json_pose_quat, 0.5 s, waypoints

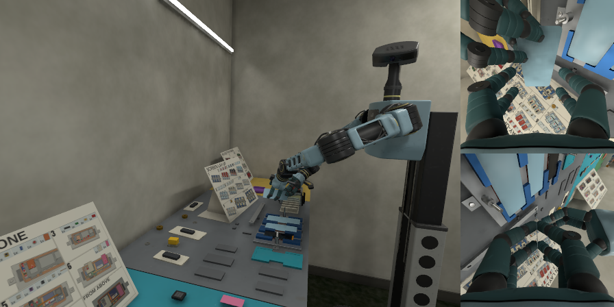R 480 -21 142, 56 63 -53, 0 65 76, 0, tips 19 -6 130, 19 5 131, -19 6 130, -19 -6 130. L 532 11 154, 36 -62 -70, 1 75 -66, 64, tips 18 40 131, 19 -40 131, -19 -40 131, -19 40 131. Base. Camera 372 1243 521, 30 -94 -15, -95 -31 2
{"right": {"position": [0.480, -0.021, 0.142], "rotation": [0.267, 0.125, 0.867, 0.402], "gripper": 0.000, "thumb": [0.019, -0.006, 0.130], "index": [0.019, 0.005, 0.131], "middle": [-0.019, 0.006, 0.130], "ring": [-0.019, -0.006, 0.130]}, "left": {"position": [0.532, 0.011, 0.154], "rotation": [0.171, -0.060, 0.921, -0.345], "gripper": 0.064, "thumb": [0.018, 0.040, 0.131], "index": [0.019, -0.040, 0.131], "middle": [-0.019, -0.040, 0.131], "ring": [-0.019, 0.040, 0.131]}, "base": [0.000, 0.000, 0.000]}

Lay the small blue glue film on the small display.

{"right": {"thumb": [0.019, 0.001, 0.127], "index": [0.019, -0.008, 0.124], "middle": [-0.019, -0.005, 0.124], "ring": [-0.019, 0.005, 0.125]}, "left": {"position": [0.537, -0.003, 0.138], "rotation": [0.172, -0.060, 0.919, -0.351]}}
